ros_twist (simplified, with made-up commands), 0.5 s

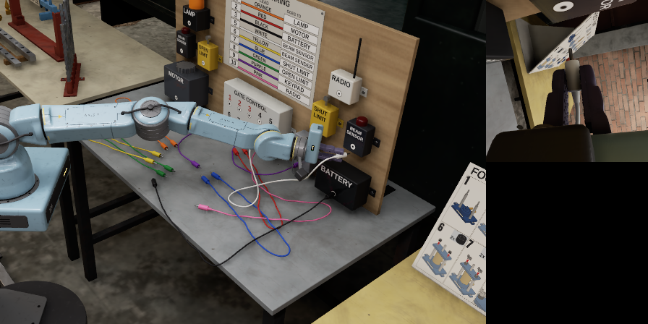R 968 -53 191, 96 -28 -4, 3 -4 100, 12. Base. Camera 623 -1336 1004, 6 84 -55, 100 -4 5

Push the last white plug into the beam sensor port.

twist: {linear: {x: -0.025, y: -0.027, z: -0.001}, angular: {x: 0.07, y: 0.04, z: -0.22}}
gripper: {position: 0.007}
cmd_vel: {linear: {x: 0.000, y: 0.000}, angular: {z: 0.000}}
